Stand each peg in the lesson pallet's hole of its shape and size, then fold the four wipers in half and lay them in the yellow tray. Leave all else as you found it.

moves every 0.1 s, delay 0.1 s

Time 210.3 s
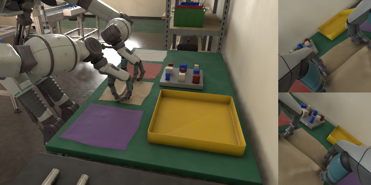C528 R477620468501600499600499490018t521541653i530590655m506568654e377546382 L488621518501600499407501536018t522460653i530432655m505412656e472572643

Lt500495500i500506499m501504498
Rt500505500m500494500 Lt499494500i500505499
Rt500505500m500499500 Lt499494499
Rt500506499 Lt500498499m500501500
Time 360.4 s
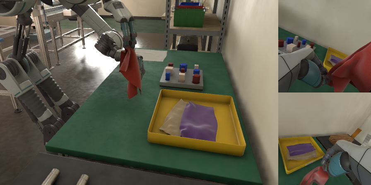C528 R487558465514599496538491408000t521567648i532581654m506567651e418499391 L496603481520561423403503477000t522453655i530437655m506440654e456596628

R499503495498490500500 L501496506507504498500
R500503495498488500500 L502494506508504498500
R500503495498487499500 L502494506509504498500e517484504
R500503495498487499500 L502493506509505498500
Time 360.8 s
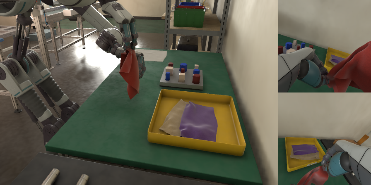C528 R487560463514599495552489416000t521567648i532581654m506567651e412499388 L496601484518568429402508483000t522453654i530436655m506440654e461591630

R499503495498487499500 L502493507509505498500
R500503495498487499500 L501493506509505498500
R499503495498487499500 L501492506509505498500
R499503495499487500500 L501492505509504498500
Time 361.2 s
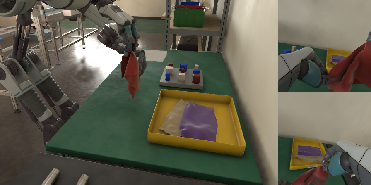C528 R487561461515599494567485427000t521567648i532581654m506567651e404500384 L496598487515576437401513492000t522453654i530436655m506440654e466585631

R500503495499487500500 L502492505509504498500
R500503494498487499500 L501493504509505498500
R499503495498487499500 L501492504509505497500e514483500
R499503495498487499500 L501492504509504497500e514483499
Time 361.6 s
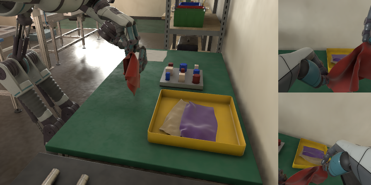C528 R487562459516598494580483442000t521567648i532581654m506567651e394501381 L497596489515583447402517500000t521453654i530436655m506440654e472579630

R500503495498487499500 L501491504508504498500e513484498
R500504495499487500500 L500491503509505498500
R500504494499487500500 L500491503509505498500
R500502494498487499500e476500494 L501490503509505498500
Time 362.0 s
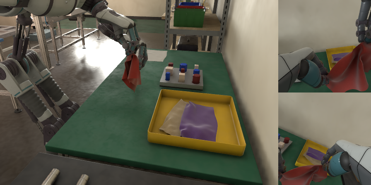C528 R487564457517598494589482459000t521567648i532580654m506567651e385502378 L497592491515589456403520509000t521453654i530436655m506440654e477573629

R499503494498487499500 L501491503509504498500
R499503495498487499500 L500491503509504498500
R500503495499487500500 L500491502509505498500
R500503495499487500500 L500491502509505498500
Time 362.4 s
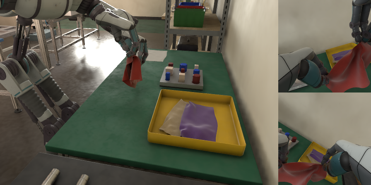C528 R487565455519598494595480477000t521567648i532580654m506567651e376503376 L497589493515593467404522518000t521453654i530436655m506440654e481568627

R500503494499488499500 L500490502509504498500e512482493
R499504495499489499500 L500490501509504498500
R499503494499491499500 L500489501509505497500
R500504495 L499490501509505498500
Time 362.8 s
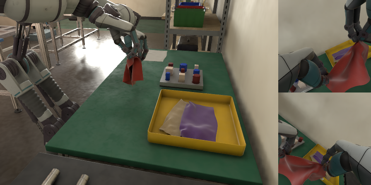C528 R487566453520598495598479493000t521567648i532580654m506567651e369504375 L497585494517596478406523527000t521453654i530436655m506440654e486561624

R500503495 L499489501509504498500
R500503496 L500490500508504498500
R500503496 L500491499508504498500
R500503496 L499492500507503499500
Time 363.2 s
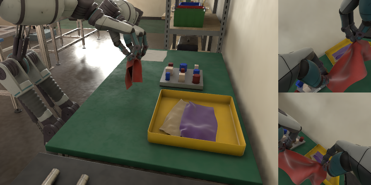C528 R487568451521598495598479494000t521567648i532580654m506567651e367505375 L497581495519598489409522535000t521453654i530436655m506440654e489555620

R500502497 L499493500506503499500
R500502498 L500495499504502499500e505489495
R500501498 L500496499503502499500
hold
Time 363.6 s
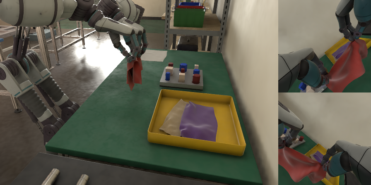C528 R487568450521598495598479494000t521567648i532580654m506567651e366505375 L497578495521598494411521540000t521453654i530436655m506440654e491551618

hold
hold
hold
hold
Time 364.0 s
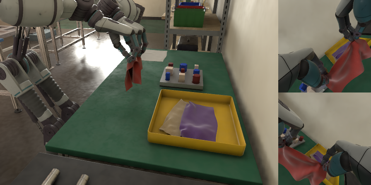C528 R487568449521598495598479494000t521567648i532580654m506567651e366505375 L497578495520598495411521540000t521453654i530436655m506440654e491551618

hold
hold
hold
hold
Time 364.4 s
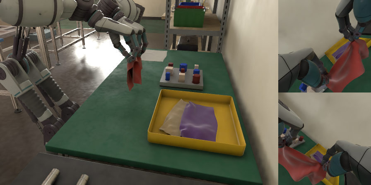C528 R487568449521598495598479494000t521567648i532580654m506567651e366505375 L497578495520598495411521540000t521453654i530436655m506440654e491551618

hold
hold
hold
hold
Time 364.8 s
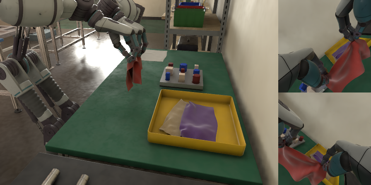C528 R487568449521598495598479494000t521567648i532580654m506567651e366505375 L497578495520598495411521540000t521453654i530436655m506440654e491551618

hold
hold
hold
hold
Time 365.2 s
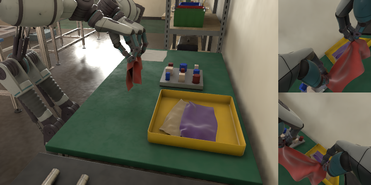C528 R487568449521598495598479494000t521567648i532580654m506567651e366505375 L497578495520598495411521540000t521453654i530436655m506440654e491551618

hold
hold
hold
hold
